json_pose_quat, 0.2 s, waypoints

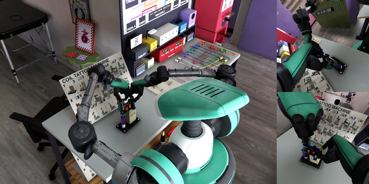R 465 -151 1060, 2 43 -90, 100 2 4, 4, tips 16 33 124, 17 59 126, 6 45 63, -10 43 56, -22 41 51. L 465 -75 1111, -2 -3 -100, 47 88 -4, 3, tips 19 -34 124, 16 -59 125, 7 -46 63, -10 -43 56, -22 -42 51. Base. Camera -223 566 1950, 51 -56 -65, -74 -67 0
{"right": {"position": [0.465, -0.151, 1.060], "rotation": [0.145, -0.679, -0.700, -0.168], "gripper": 0.004, "thumb": [0.016, 0.033, 0.124], "index": [0.017, 0.059, 0.126], "middle": [0.006, 0.045, 0.063], "ring": [-0.010, 0.043, 0.056], "little": [-0.022, 0.041, 0.051]}, "left": {"position": [0.465, -0.075, 1.111], "rotation": [0.004, -0.241, -0.970, 0.018], "gripper": 0.003, "thumb": [0.019, -0.034, 0.124], "index": [0.016, -0.059, 0.125], "middle": [0.007, -0.046, 0.063], "ring": [-0.010, -0.043, 0.056], "little": [-0.022, -0.042, 0.051]}, "base": [0.000, 0.000, 0.000]}

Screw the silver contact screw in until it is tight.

{"right": {"position": [0.464, -0.151, 1.061], "rotation": [0.145, -0.684, -0.695, -0.169], "gripper": 0.000, "thumb": [0.019, 0.050, 0.118], "index": [0.019, 0.040, 0.119], "ring": [-0.011, 0.043, 0.056], "little": [-0.021, 0.041, 0.051]}, "left": {"rotation": [0.004, -0.242, -0.970, 0.018], "gripper": 0.006, "thumb": [0.018, -0.031, 0.124], "index": [0.015, -0.061, 0.126], "little": [-0.021, -0.041, 0.052]}, "base": [0.000, 0.001, 0.000]}
